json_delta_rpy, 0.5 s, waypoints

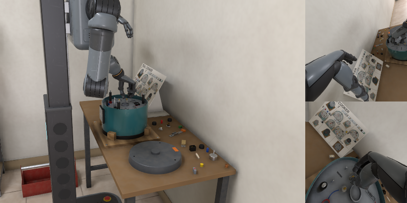R 258 112 199, 1 0 -100, 97 26 1, 18, tips 17 30 124, 25 64 124, 6 64 124, -13 40 66. L 331 491 486, 0 0 -100, -76 65 0, 96, tips 17 13 122, 29 -106 123, 6 -107 125, -18 -107 121. Base. Camera -178 -1300 682, 37 87 -33, 93 -37 5

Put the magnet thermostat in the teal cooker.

{"right": {"position": {"x": 1.2, "y": -1.3, "z": 15.5}, "rotation": {"roll": 0.4, "pitch": 0.3, "yaw": -0.2}, "grip": 0.20, "thumb": {"thumb_x": -0.3, "thumb_y": -0.6, "thumb_z": -0.2}, "index": {"index_x": 0.0, "index_y": 1.6, "index_z": 0.0}, "middle": {"middle_x": 0.0, "middle_y": 1.5, "middle_z": 0.0}, "ring": {"ring_x": -0.2, "ring_y": 0.2, "ring_z": -0.3}}, "left": {"position": {"x": 0.0, "y": 0.0, "z": 0.1}}}
